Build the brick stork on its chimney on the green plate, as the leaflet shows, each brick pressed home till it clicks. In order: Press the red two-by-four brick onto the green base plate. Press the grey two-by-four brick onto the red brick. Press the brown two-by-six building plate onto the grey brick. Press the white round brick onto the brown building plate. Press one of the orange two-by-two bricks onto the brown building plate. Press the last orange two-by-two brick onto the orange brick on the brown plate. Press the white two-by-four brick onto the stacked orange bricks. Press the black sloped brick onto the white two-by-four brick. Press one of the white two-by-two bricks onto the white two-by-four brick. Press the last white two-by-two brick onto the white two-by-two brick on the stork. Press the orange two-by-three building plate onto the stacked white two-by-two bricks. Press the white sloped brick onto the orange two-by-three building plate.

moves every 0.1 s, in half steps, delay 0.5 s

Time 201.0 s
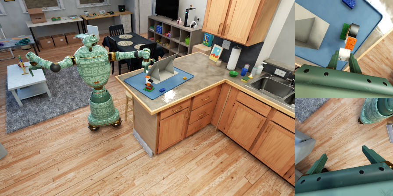C537 R210728659500600500597500526110e275691634 L499721666499600501450500413031e473694724

hold
hold
hold
hold
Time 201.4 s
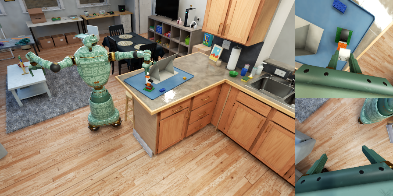C537 R210728658500600500597500526110e275691634 L501724657500600501443500418031e471693719

hold
hold
L502504503502498499500
L505510509
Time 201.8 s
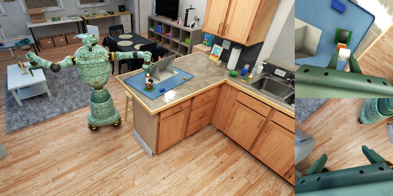C537 R210728658500600500597500526110e275691634 L501725658500600500443500418031e471693719

L507514512
L507512512
L504510507e501498506
L499508503
L497504499
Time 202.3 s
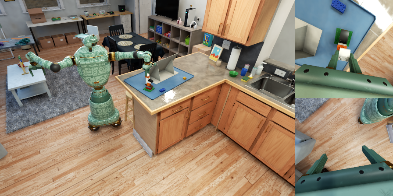C537 R210728658500600500597500526110e275691634 L501726658500600501444501417031e471694720

L497502499
L500500500
L503500501
L502500503
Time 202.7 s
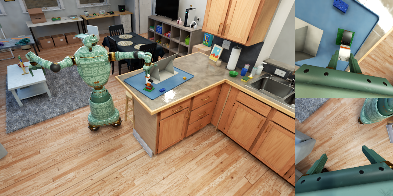C537 R210728658500600500597500526110e275691634 L502729660500600501443501418031e472694722

L499502505
L498502501
L498500497
L502500499
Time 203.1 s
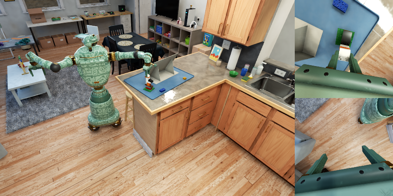C537 R210728658500600500597500526110e275691634 L502729660500600501444501417031e472694721

L504500502
L500502504
L495502503
L497502502
